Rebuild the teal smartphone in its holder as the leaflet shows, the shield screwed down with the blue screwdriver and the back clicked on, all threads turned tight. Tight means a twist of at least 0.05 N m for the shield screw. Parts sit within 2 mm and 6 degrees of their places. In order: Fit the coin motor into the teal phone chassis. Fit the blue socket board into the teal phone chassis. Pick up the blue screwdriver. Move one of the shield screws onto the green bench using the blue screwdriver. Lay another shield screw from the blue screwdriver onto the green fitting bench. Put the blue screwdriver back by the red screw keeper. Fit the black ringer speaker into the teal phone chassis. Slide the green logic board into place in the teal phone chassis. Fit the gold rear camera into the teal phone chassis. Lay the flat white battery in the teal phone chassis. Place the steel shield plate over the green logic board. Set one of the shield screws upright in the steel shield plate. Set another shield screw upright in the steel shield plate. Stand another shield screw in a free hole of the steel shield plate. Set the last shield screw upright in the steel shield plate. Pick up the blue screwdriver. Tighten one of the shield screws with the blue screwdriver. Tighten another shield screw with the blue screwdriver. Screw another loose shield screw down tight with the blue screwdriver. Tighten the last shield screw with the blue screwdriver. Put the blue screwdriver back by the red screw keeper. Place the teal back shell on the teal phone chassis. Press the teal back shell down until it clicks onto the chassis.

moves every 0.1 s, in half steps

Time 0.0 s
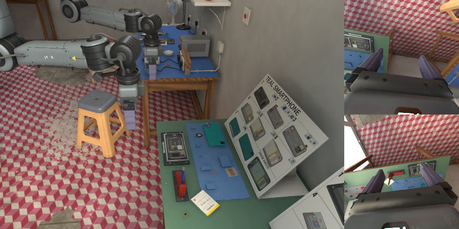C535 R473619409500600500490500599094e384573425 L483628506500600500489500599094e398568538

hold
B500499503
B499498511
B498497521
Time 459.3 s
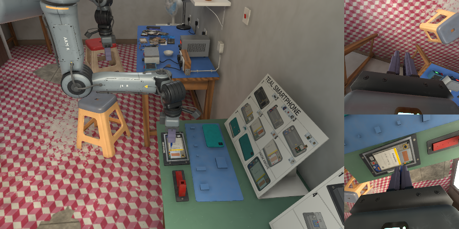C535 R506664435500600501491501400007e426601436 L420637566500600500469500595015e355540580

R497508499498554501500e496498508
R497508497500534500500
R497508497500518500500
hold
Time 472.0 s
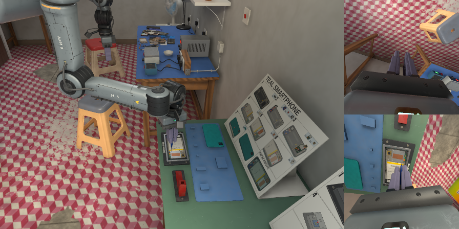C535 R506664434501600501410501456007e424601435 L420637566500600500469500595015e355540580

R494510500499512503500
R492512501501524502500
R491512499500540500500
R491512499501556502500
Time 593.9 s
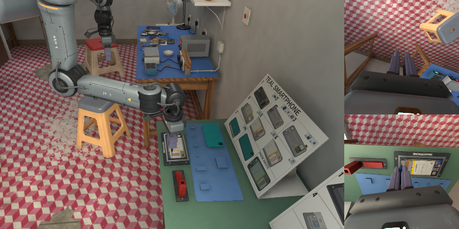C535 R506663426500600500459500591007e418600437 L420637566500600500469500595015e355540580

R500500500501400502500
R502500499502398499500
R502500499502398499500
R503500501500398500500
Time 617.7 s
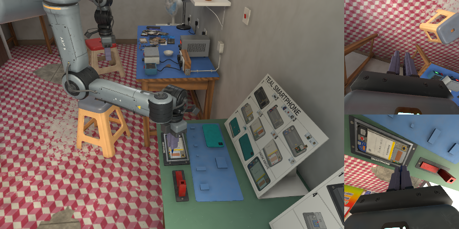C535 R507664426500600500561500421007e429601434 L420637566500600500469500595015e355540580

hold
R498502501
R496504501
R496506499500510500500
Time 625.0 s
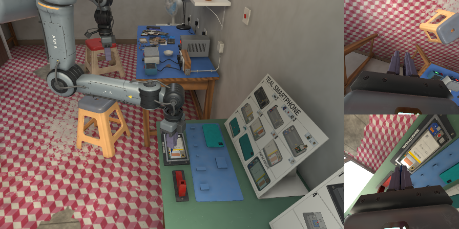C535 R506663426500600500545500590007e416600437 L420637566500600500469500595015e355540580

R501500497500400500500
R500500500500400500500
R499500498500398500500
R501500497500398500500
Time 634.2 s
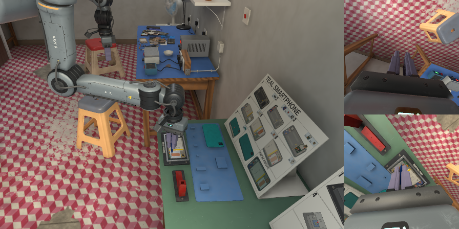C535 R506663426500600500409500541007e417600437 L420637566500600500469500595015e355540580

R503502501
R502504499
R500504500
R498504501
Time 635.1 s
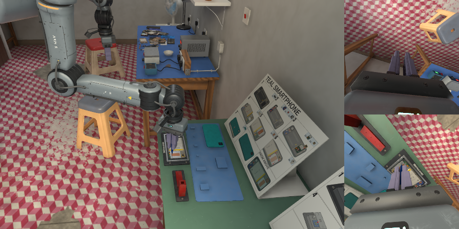C535 R506664426500600500409500542007e416600437 L420637566500600500469500595015e355540580

R492512501499536503500
R492514501499544503500
R492514501501546502500
R492514501501546502500
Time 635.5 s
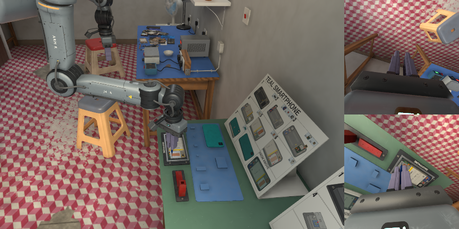C535 R506664426501600500426500567007e416600437 L421637566500600500469500595015e355540580

R492514501501548502500
R492514501501548502500
R492514503501546502500
R492514503501546502500
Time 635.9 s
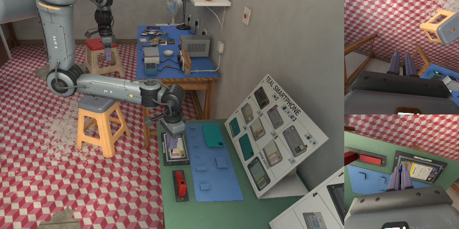C535 R506664426501600500453500588007e416600437 L420637566500600500469500595015e355540580

R492514503501546502500
R494514502501548502500
R494514502501544502500
R494514502501528502500
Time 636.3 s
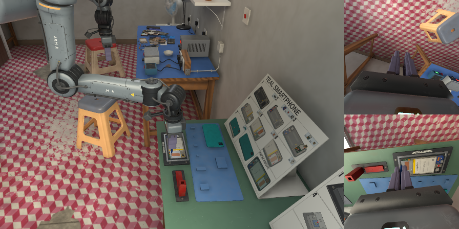C535 R506664426500600500485500599007e417600436 L420637566500600500469500595015e355540580

hold
hold
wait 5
R496506501
R498500501
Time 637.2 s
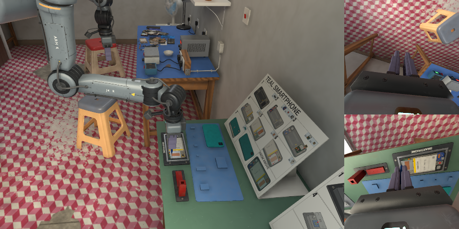C535 R506664426500600500489500599007e417600436 L420637566500600500469500595015e355540580

R500498500
R503494501500498500500
R503494501500488500500
R500496500500476500500
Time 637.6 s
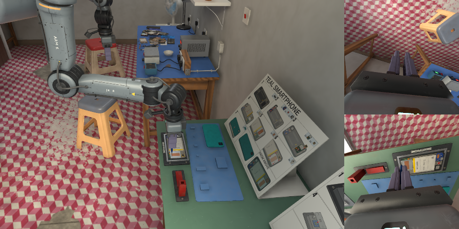C535 R506663426500600500486500599007e417600436 L420637566500600500469500595015e355540580

R500498500500460500500
R503498501500446500500
R505498502500432500500
R506498506500418500500
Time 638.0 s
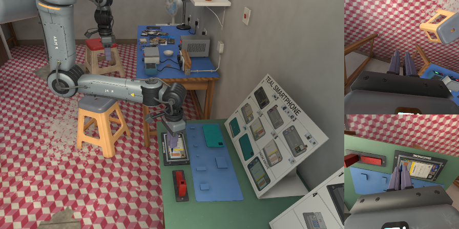C535 R506663426500600500448500585007e417600436 L420637566500600500469500595015e355540580

R508498510500410500500
R510498511502404499500
R513498513502402499500
R512498515500402500500
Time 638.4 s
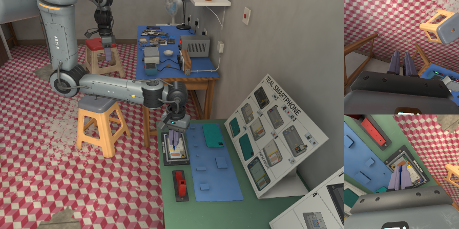C535 R509662429500600500404500529007e419601437 L420637566500600500469500595015e355540580

R511500513500402500500
R513500514500402500500
R514498516502402499500
R512500515502402499500
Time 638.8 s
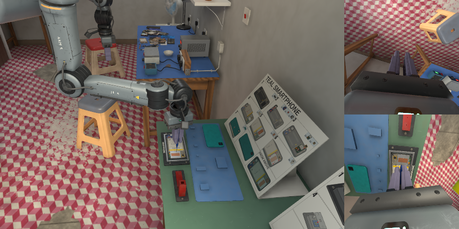C535 R511662432500600500411500454007e423601437 L420637566500600500469500595015e355540580

R509500514500402500500
R508500512500402500500
R508500510500402500500
R507502508500402500500
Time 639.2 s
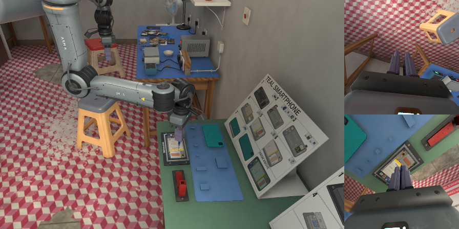C535 R513662435500600500467500406007e428601437 L420637566500600500469500595015e355540580

R504502505502402499500
R501502504503404501500
R499502503500416500500
R500502500500430500500
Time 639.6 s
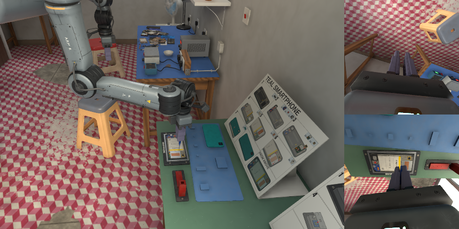C535 R514662436500600500537500407007e434601436 L420637566500600500469500595015e355540580

R499502498500450500500e508500497
R501502502500468500500
R499502503500484500500
hold
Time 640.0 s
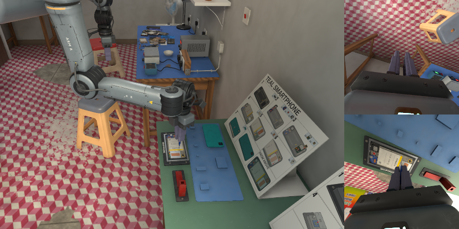C535 R514663436500600500561500421007e435601435 L420637566500600500469500595015e354540580

hold
hold
R500502500
R500504500
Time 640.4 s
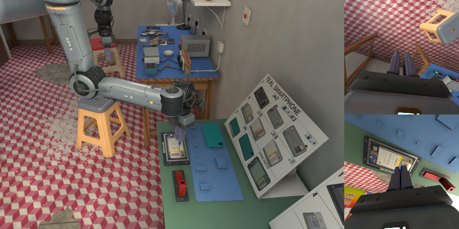C535 R514663436500600500561500421007e435601434 L420637566500600500469500595015e355540580

hold
R500502500
R500504500
hold
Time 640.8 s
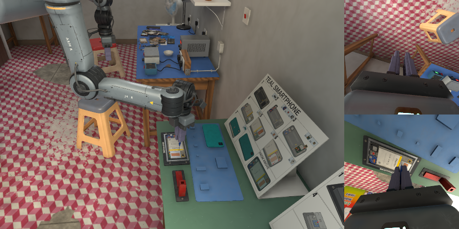C535 R514663436500600500561500421007e435601434 L420637566500600500469500595015e354540580

R498506501500500500500
R496508499
R496508499500510500500
R494510500500524500500
R494510500500542500500
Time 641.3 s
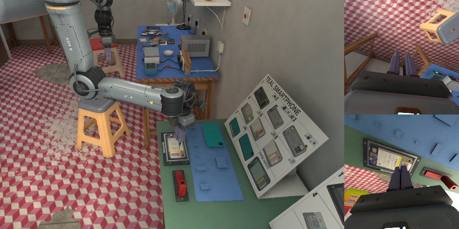C535 R514663436500600500555500416007e435601434 L420637566500600500469500595015e355540580

R494510500500556500500
R494510500501570502500
R496510499501584502500
R494510500500594500500
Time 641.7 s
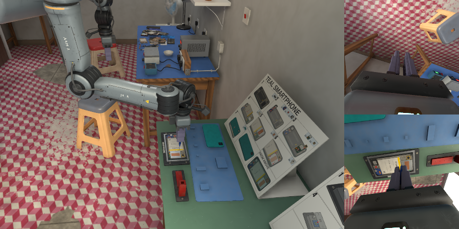C535 R514663435500600500506500400007e431601435 L420637566500600500469500595015e355540580

R494510500500600500500
R493510498501604502500
R493510498501604502500
R494510500501604502500
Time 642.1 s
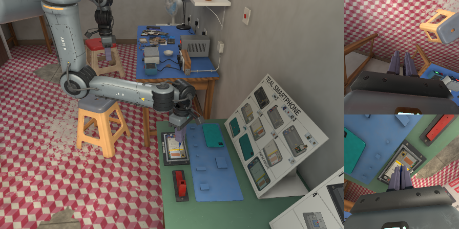C535 R514663435501600500435501424007e426601436 L420637566500600500469500595015e355540580

R494510500501604502500
R494510500501606502500
R494510500501604502500
R494510500501604502500
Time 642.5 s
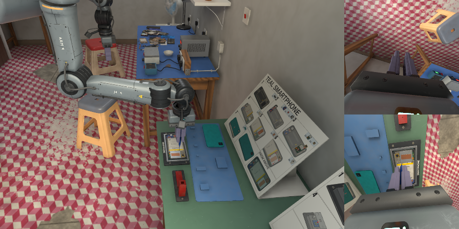C535 R514663435501600500400501493007e424601436 L420637566500600500469500595015e355540580

R492510501499604503500
R492510501499604503500
R492512501501604502500
R494512502500606500500
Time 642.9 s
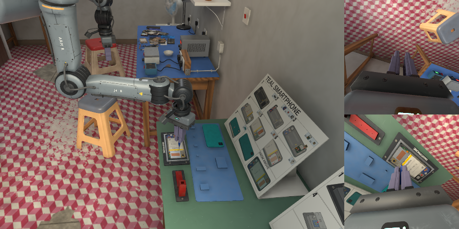C535 R513663435500600500424500565007e423601435 L420637566500600500469500595015e355540580

R494512502500606500500
R494512502501604502500
R494512502501604502500
R494512502502602499500
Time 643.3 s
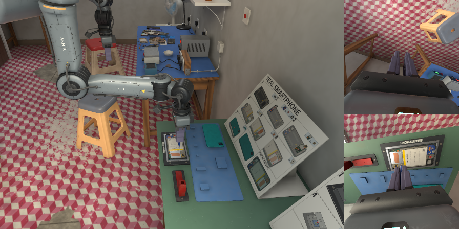C535 R513663435500600499493501600007e424601434 L420637566500600500469500595015e355540580

R492512503502604499500e517500511
R494512502501604502500e523500511
R495512504501604502500e524498513
R499504503500604500500
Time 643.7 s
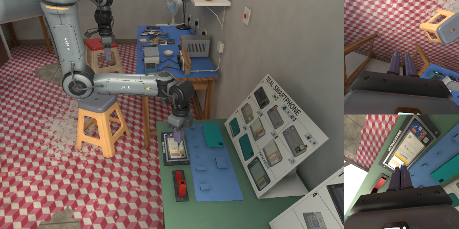C535 R513664435500600500566500575007e428601435 L420637566500600500469500595015e355540580

R499504503500604500500
R499504503502604499500
R499504503502604499500e518500517
R499504503501604502500e509500508
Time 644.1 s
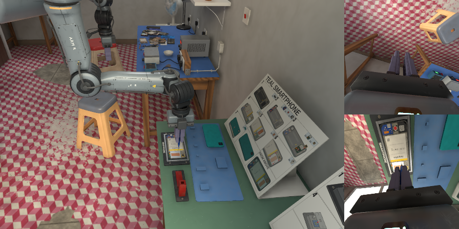C535 R513664436500600500600500506007e433601438 L420637566500600500469500595015e355540580

R500504500501602502500e501500504
R500504500500602500500e499500509
R498504501500604500500e501500508
R500506500500604500500e499500509
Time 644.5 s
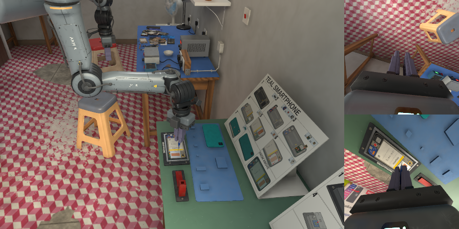C535 R513664436500600500575500433007e434601438 L420637566500600500469500595015e355540580

R499506498500604500500e498500507
R499506498500604500500e499500509
R497506499497602499500e497500510
R497506499497588499500e497500510
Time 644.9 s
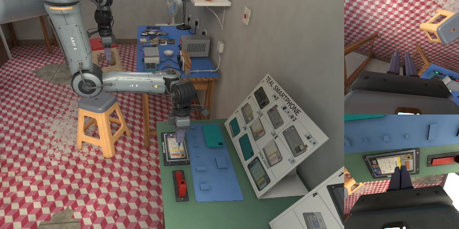C535 R513664436500600500506500400007e434601437 L420637566500600500469500595015e355540580

R497506499500574500500e499500509
R499506498500554500500
R499506498500534500500
R497506499498516501500
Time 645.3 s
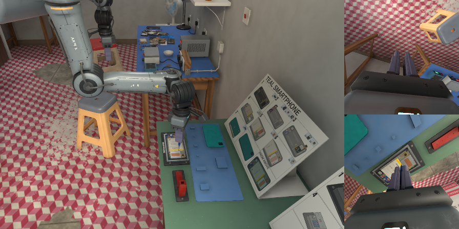C535 R513664436499600501465500406007e435601438 L420637566500600500469500595015e355540580

R497506499499506498500
R497506499499502498500
hold
hold
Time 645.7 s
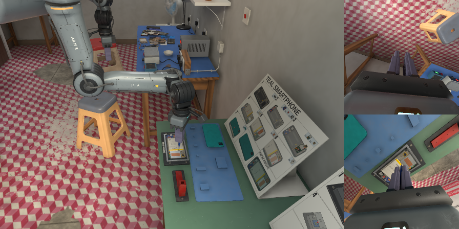C535 R513664436500600500463500407007e435601438 L420637566500600500469500595015e355540580

R501500497
R504496499
R504492499e495500487
R504492499500498500500e491500486
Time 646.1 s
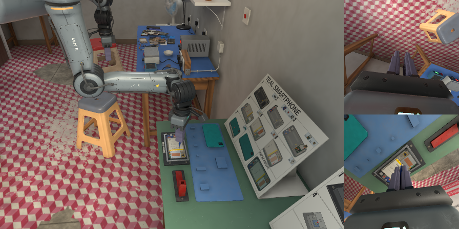C535 R514663436500600500462500407007e435601436 L420637566500600500469500595015e354540580

R500496500500488500500
R499498503500476500500
R501500502500460500500
R500500500500444500500
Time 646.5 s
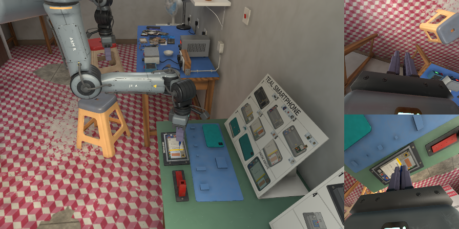C535 R514663436499600500480500402007e433601435 L420637566500600500469500595015e355540580

R500500500500430500500
R500500500502420499500
R501500502502410499500
R499500503499402498500
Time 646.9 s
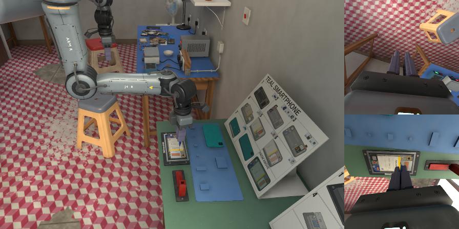C535 R514663436499600500540500408007e430601434 L420637566500600500469500595015e355540580

R498500501499398498500
R497500499502398499500
R500500500502398499500
R499500503500400500500
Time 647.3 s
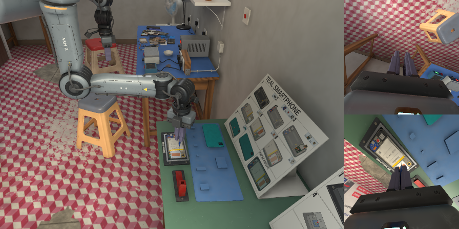C535 R514663436500600500593500464007e425601435 L420637566500600500469500595015e355540580

R498500501500400500500
R499500498500400500500
R499500498500398500500
R499500498500398500500
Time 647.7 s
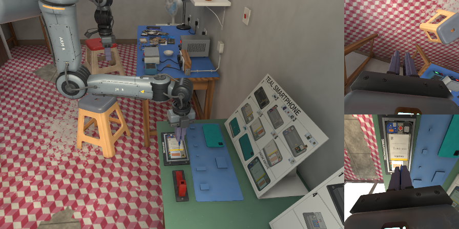C535 R513663436500600500591500540007e423601435 L420637566500600500469500595015e355540580

R499500498500398500500
R500500500500398500500
R500500500500398500500
R500500500501398502500
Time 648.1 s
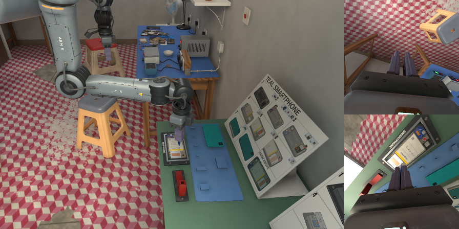C535 R513663435500600500536500593007e423601435 L420637566500600500469500595015e355540580

R500500500501398502500
R501500497502400499500
R499500498502400499500
R500500500500398500500
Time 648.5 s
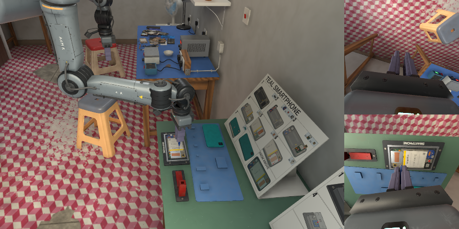C535 R513663435500600501459499591007e425601436 L420637566500600500469500595015e355540580

R502500499500398500500e527500497
R503500497500398500500
R502500499500398500500
R501500502500400500500
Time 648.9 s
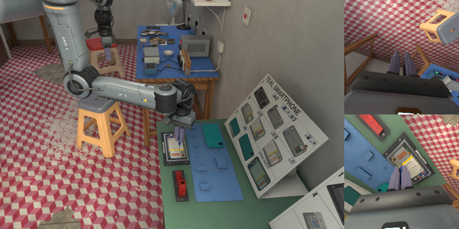C535 R514663435500600500406500535007e430601435 L420637566500600500469500595015e355540580

R501500502500400500500
R502500499501398502500e520500502
R502500499501398502500e508500506
R501500502500400500500e501500502
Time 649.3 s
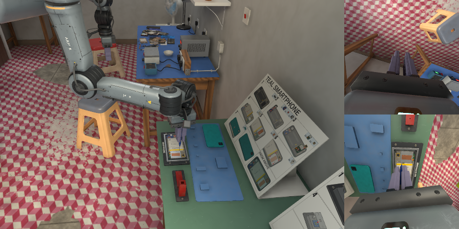C535 R514663435499600500409500459007e434601435 L420637566500600500469500595015e355540580

R501500502499398498500e499500498
R500500500500398500500e499500498
R500500500500398500500e500500500
R501500502500398500500e500500500
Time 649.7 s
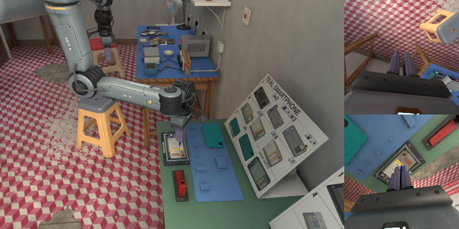C535 R514663435500600500464500407007e434601435 L420637566500600500469500595015e355540580

R500500500500398500500e500500500
R501498502500400500500e503498501
R499500503500412500500e502500499
R500500500500428500500
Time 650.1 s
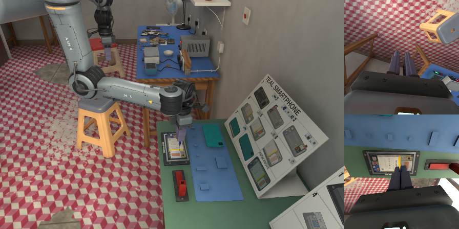C535 R514663436500600500537500407007e434601435 L420637566500600500469500595015e355540580

R500500500500448500500
R500498500502466499500
R498500501503484501500
hold
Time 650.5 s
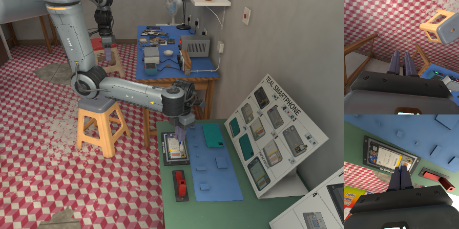C535 R514663436500600501561500421007e437601435 L420637566500600500469500595015e355540580

R501500502498500501500
hold
hold
R502502499
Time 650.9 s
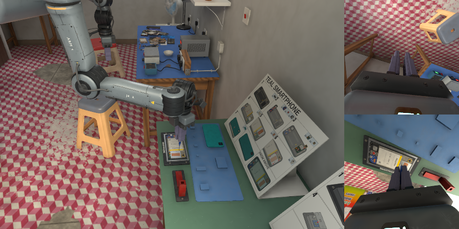C535 R514663436500600500562500421007e437601435 L420637566500600500469500595015e355540580

R504504499
R501504497
hold
R500502500
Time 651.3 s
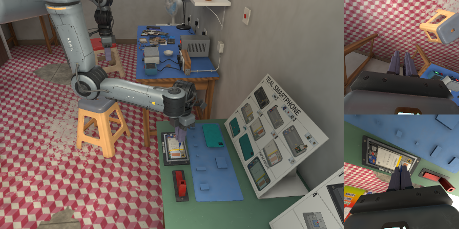C535 R514664435500600500561500421007e437601433 L420637566500600500469500595015e355540580

hold
R500504500
R498506501
R496508499501512497500
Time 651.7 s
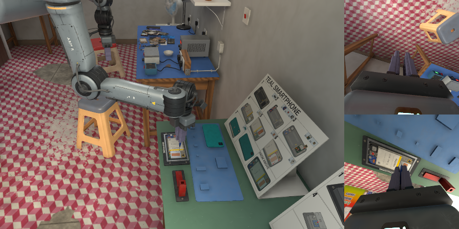C535 R514664435499600500561500421007e437600433 L420637566500600500469500595015e354540580

R496508499501526497500
R496508499500540500500
R496510501500554500500e476502498
R496510499500570500500e472502497
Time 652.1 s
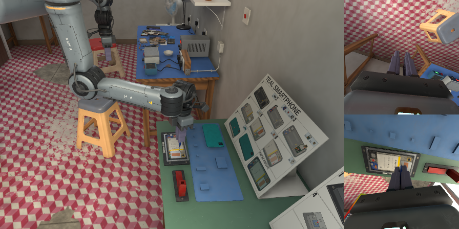C535 R514664435500600500536500407007e434601434 L420637566500600500469500595015e355540580

R496510499500582500500e474500498
R497510499500594500500
R497510499500600500500
R496510499502604499500
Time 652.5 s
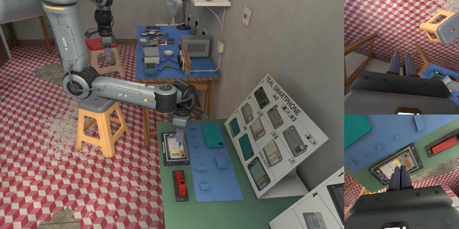C535 R514664435500600500469499405007e429601435 L420637566500600500469500595015e355540580

R496510499500604500500
R496510499500604500500
R497510499500604500500
R496510499500604500500
